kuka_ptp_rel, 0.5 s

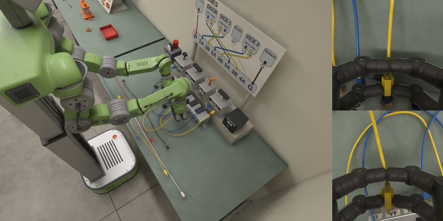R joints 14 -18 85 44 123 143 35, 484 -299 114, 0 0 -100, 26 97 0, 0, tips 18 -7 130, 18 4 130, -18 12 130, -18 -12 130. L joints -27 21 32 47 160 110 82, 549 -121 34, 1 -31 -95, 1 95 -31, 0, tips 19 7 126, 18 -4 125, -18 -11 131, -18 12 131. Torso joints 721. Base. Camera 115 -733 1049, 30 45 -84, 85 -53 2

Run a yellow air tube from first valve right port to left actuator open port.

R: PTP_REL {A1 -0.06, A2 0.60, A3 -0.42, A4 -0.34, A5 0.07, A6 -0.12, A7 0.14}
L: PTP_REL {A1 0.71, A2 3.95, A3 -2.62, A4 -3.03, A5 1.10, A6 -1.90, A7 -0.16}
L: GRIP(3.1)
L: SET_thumb({thumb_x -0.6, thumb_y 17.3, thumb_z 11.7})
L: SET_index({index_x 0.0, index_y -23.4, index_z 17.2})
L: SET_middle({middle_x 0.0, middle_y -23.2, middle_z 20.3})
L: SET_ring({ring_x 0.0, ring_y 22.9, ring_z 20.4})
